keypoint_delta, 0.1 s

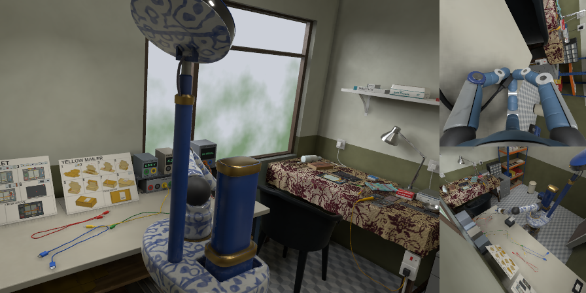R 233 800 1711, 73 51 46, 68 -44 -59, 7, tips 0 -14 145, 7 4 143, -11 6 145. Base. Camera 818, 2 26 97, 100 -9 0

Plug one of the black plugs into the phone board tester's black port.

R500496500505497496495503504t500508496i495497497m508492495 B500500500
